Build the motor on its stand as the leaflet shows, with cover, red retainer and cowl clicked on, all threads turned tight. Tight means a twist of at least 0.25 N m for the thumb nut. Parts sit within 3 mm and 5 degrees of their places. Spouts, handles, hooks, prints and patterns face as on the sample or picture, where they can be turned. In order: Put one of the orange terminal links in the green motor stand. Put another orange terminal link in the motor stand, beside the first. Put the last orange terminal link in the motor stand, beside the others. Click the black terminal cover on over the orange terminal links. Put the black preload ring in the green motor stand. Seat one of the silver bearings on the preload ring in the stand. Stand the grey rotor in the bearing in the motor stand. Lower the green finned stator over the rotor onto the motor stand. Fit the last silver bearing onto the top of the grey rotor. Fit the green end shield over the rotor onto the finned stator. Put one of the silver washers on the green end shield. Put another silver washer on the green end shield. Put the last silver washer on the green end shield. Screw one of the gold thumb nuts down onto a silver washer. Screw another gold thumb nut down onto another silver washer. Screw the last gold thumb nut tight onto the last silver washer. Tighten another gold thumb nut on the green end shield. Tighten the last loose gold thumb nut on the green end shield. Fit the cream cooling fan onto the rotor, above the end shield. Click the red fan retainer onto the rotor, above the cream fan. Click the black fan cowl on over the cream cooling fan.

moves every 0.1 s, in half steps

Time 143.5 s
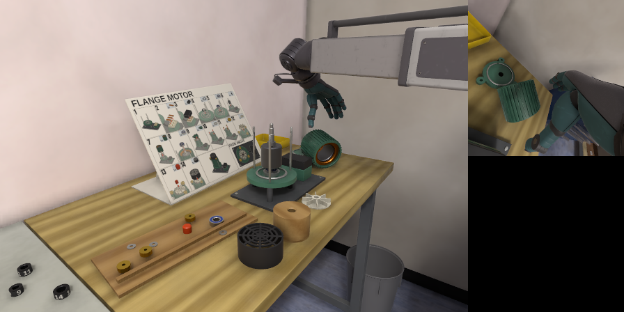C519 R566556480516597483574500568093t514480617i521615613m504615617r488614614l471611591e553506444

R503518522494534495500i500499500r500501499
R503518522494534495500
R504518525494536495500
R504518525494536495500
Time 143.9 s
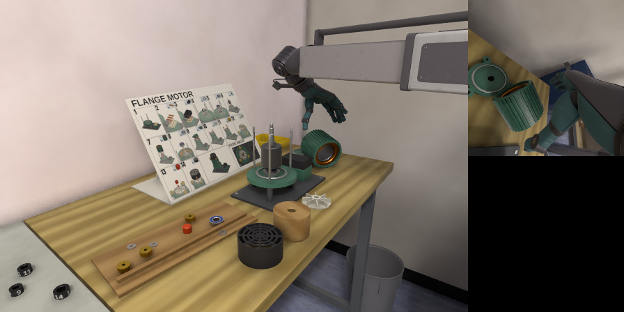C519 R567559485514596474589500546093t515479617i521614613m504615617r487616613l472611591e549510458

R503518522492532497500
R503516520494530498500
R504512515496524499500
R502510511496516499500
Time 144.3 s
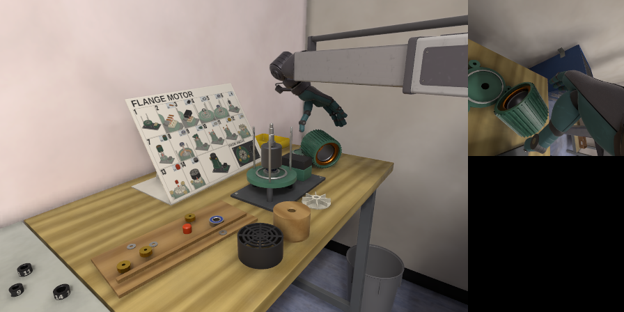C519 R567562488509594469596500528093t515479617i521614613m504615617r487616613l472611591e549513470

hold
R499502502500502500500
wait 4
R500500500
hold
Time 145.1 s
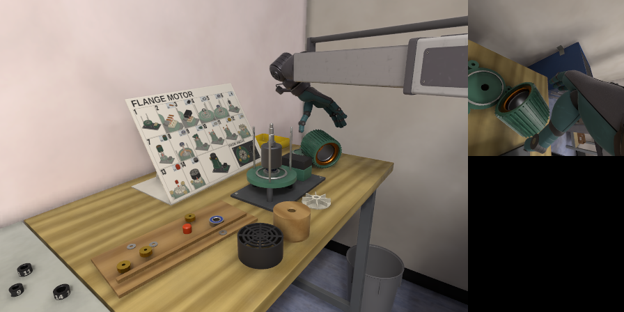C519 R567563489508594468597500526093t515479617i521614613m504615617r487616613l472611591e549514472

hold
R500510500
R498524499
R498542499
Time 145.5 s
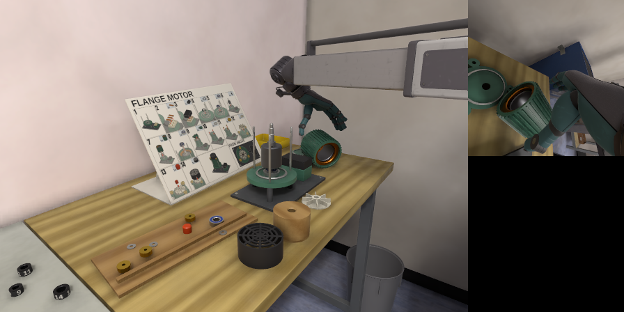C519 R567566488508594468597500526093t515479617i521614613m504615617r487616613l472611591e549516472

R498554499
R498558499
R498552499
R498536499
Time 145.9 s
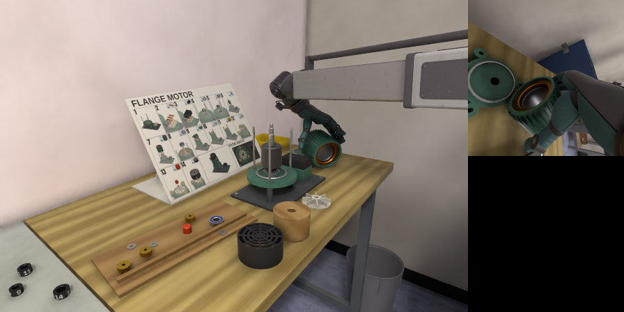C519 R567578488509594468597500526093t515479617i521614613m504615617r487616613l472611591e549526472

R500520500
R500508500
hold
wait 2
Rt500504501i500497502m500497502r500495503l500497502
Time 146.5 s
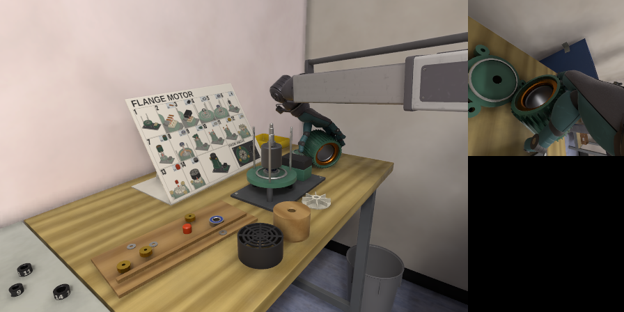C519 R567580488508594468597500526093t515479617i521614613m504615617r487616613l472611591e549528471

Rt500505502i500495503m500495503r500494504l500496504
Ri500495503m500495503r500494504l500495504
Ri500499501m500495503r500494503l500495504
Rt500501501i500501499m500496502r500492502l500496503
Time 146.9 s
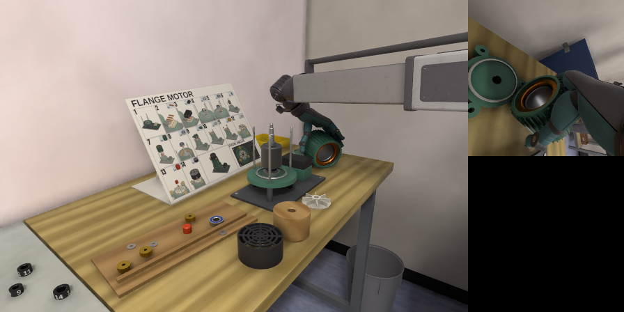C519 R567580488508594468597500526093t515484619i521610615m504609620r487609618l472606596e549528471

Rt500502501i500501499m500496502r500493501l500495503
Rt500503502m500496502l500495503
Rt500503502m500496501r500499501
Rt500504502m500496501
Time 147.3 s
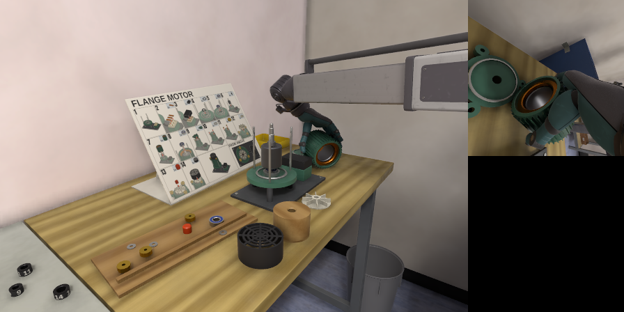C519 R567580488508594468597500526093t515487620i521611614m504605623r487604619l472600599e549528471

Rt500507501i500497501l500501500
Rt501526503i499489504m500492502r500496501
Rt502543500i499480505m501485502r501493502
Rt502548497i499479504m501482501r501491502
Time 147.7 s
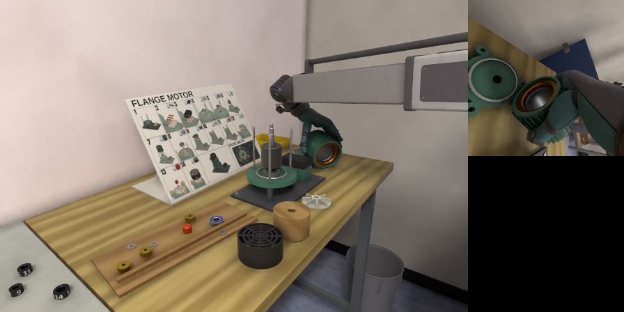C519 R567579488508594468597500526093t515492622i521607616m504604623r487603620l472601599e549528471

Rt502549497i500478505m501479500l500499500
Rt502551496i500478505l500498501
Rl500498501
hold
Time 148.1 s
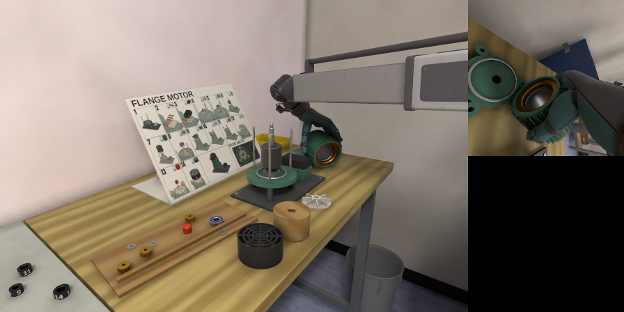C519 R567579488508594468597500526093t515492623i521607616m504603623r487603620l472599600e549528472

hold
hold
R498500499
R498496499
R498490499
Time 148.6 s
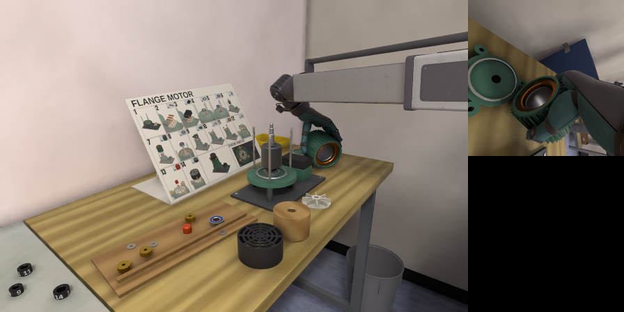C519 R567579488508594468597500526093t516492623i521607616m504604623r487603619l472598600e549528472

R498484499
R500480500
Rt497550495i500477505r500491502
hold
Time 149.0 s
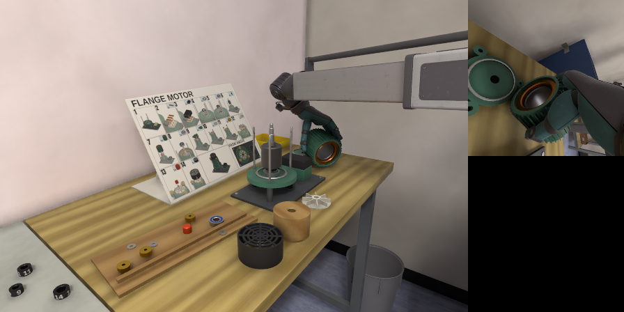C519 R567578488508594468597500526093t518493623i521607616m504603623r488603620l472598600e549527471

R499484502
Rt496550495
R500486500
R502488497503498500500t495550495i500477505m500479501
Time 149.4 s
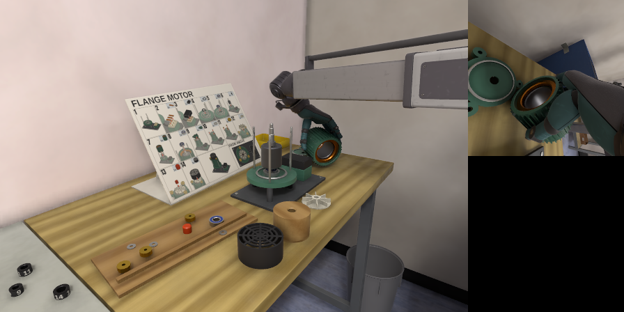C519 R567577488508594468597500526093t518492623i521607616m504603623r487603620l472598600e549526471

R504486495509498502500
R508482493519498504500
R510478490528498506500
R514478488534496508500t496549495r501491502
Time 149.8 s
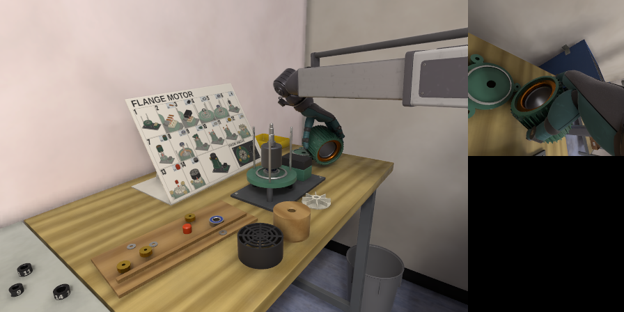C519 R569575488506598480596500527093t516493623i522607616m504604623r487603619l472598600e552523464

R515480486536496509500
R515482486534496511500
R515484486534496511500
R515488486536498509500
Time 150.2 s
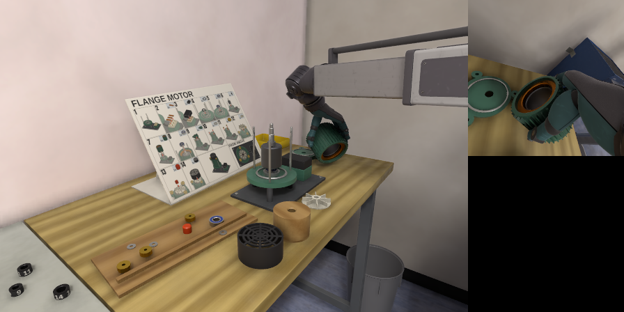C519 R572573486498600506595500531093t514493623i522607617m504604623r487604619l472598600e559521449

R516490485536498509500
R515492484534496511500
R516494485534496511500t501548496m500477501r501489503
R515496486536496512500
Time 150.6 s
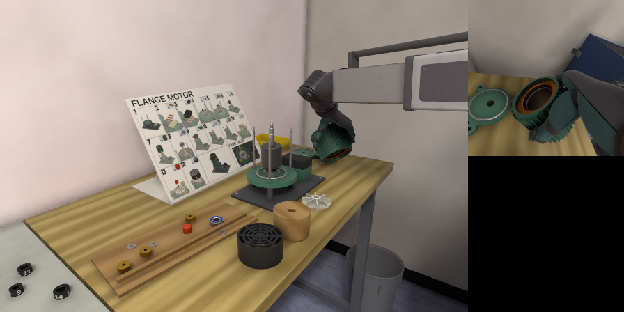C519 R575573484490595531594499533093t512493623i522607617m504604623r487604619l472598600e566524434

R515498486536496512500
R516500485534496511500
R516502485534498511500t504548496
R516504485534498511500
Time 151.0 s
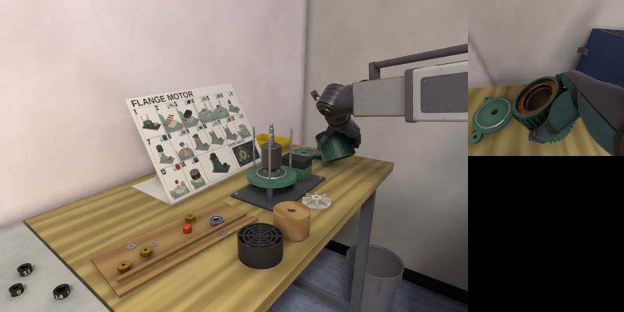C519 R578574483481582553594499535093t511493623i521607617m504604623r487604619l472598600e573531421

R517506488534496511500
R517508488535496514500
R517510488535496514500t506548496i500478504r501489503
R515510486533496513500
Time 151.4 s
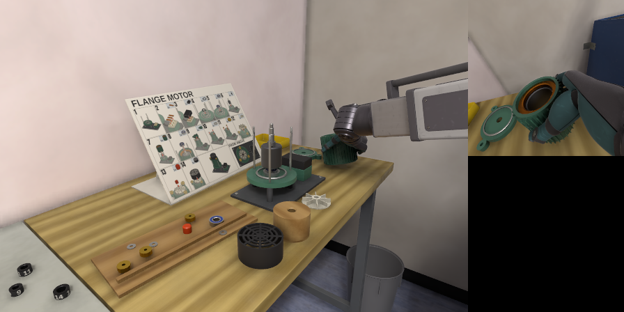C519 R581576481472564572592498538093t512493623i521607617m503604623r487604619l472598600e580540411

R512512487529498512500
R510508490521498508500
R508502493514498505500
R505498496508500503500t507548496
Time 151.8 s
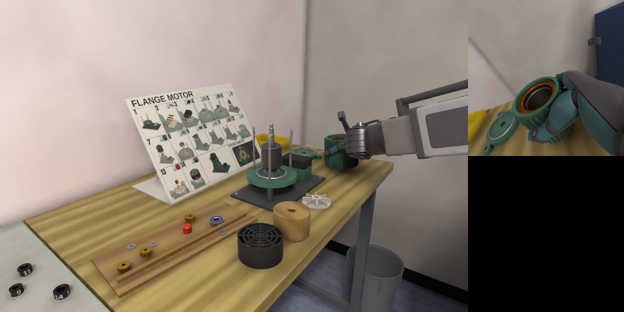C519 R583578480466549580592498540093t512493623i521606616m503604623r486604620l472598600e584548406

hold
hold
hold
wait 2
R500492497
